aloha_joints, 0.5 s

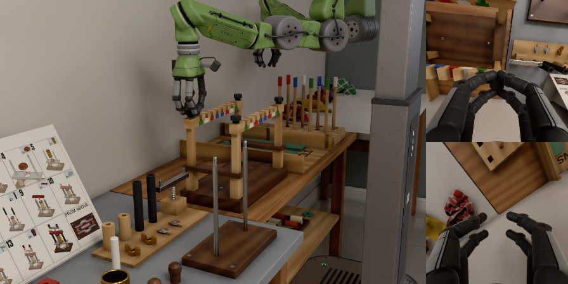R joints 21 -6 83 38 119 151 42, 504 -347 1038, 1 3 -100, 56 83 3, 33, tips 18 -25 147, 18 25 147, -18 24 146, -18 -25 147. L joints 59 -4 87 25 128 138 -18, 318 592 1022, 0 -1 -100, -7 100 -1, 0, tips 19 6 145, 18 -8 145, -18 -6 145, -18 7 146. Torso joints 782. Base. Camera -407 1739 1301, 48 -84 -26, -87 -49 -2
[1.034, -0.076, 1.527, 0.428, 2.235, 2.405, -0.310, 0.00, 0.019, 0.006, 0.145, 0.018, -0.008, 0.145, -0.018, -0.006, 0.145, -0.018, 0.007, 0.146, 0.362, -0.107, 1.444, 0.657, 2.084, 2.640, 0.724, 0.26, 0.018, -0.025, 0.147, 0.018, 0.025, 0.147, -0.018, 0.024, 0.146, -0.018, -0.025, 0.147, 0.782, 0.000, 0.000, 0.000]

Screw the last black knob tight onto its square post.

[1.036, -0.074, 1.529, 0.421, 2.240, 2.404, -1.429, 0.01, 0.019, 0.007, 0.146, 0.018, -0.009, 0.146, -0.018, -0.007, 0.145, -0.018, 0.008, 0.145, 0.362, -0.106, 1.447, 0.654, 2.082, 2.642, 0.723, 0.26, 0.018, -0.025, 0.146, 0.018, 0.025, 0.147, -0.018, 0.023, 0.147, -0.018, -0.024, 0.147, 0.781, 0.000, 0.000, 0.000]
